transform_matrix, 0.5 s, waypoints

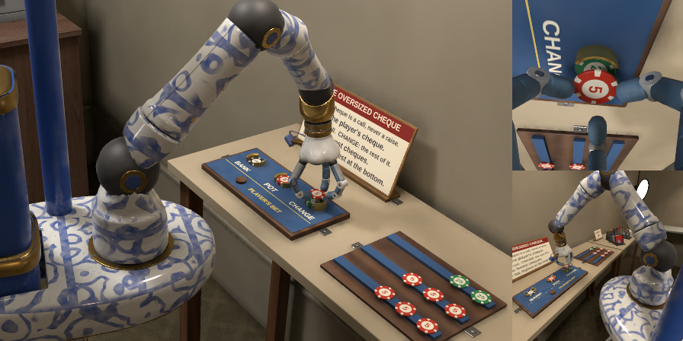R 507 133 39, 8 -18 -98, 99 -7 10, 39, tips 0 -31 133, 23 14 132, -22 13 132. Base. Camera -102 -1145 912, 29 82 -50, 95 -30 5
matrix: 0.082 0.993 0.083 0.507 0.982 -0.066 -0.179 0.133 -0.172 0.096 -0.980 0.039; gripper: 0.039; thumb: 0.000 -0.031 0.133; index: 0.023 0.014 0.132; middle: -0.022 0.013 0.132
base: 0.000 0.000 0.000

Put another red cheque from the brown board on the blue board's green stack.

matrix: 0.082 0.994 0.079 0.506 0.981 -0.067 -0.183 0.133 -0.176 0.092 -0.980 0.025; gripper: 0.037; thumb: 0.000 -0.030 0.132; index: 0.021 0.012 0.132; middle: -0.023 0.013 0.132
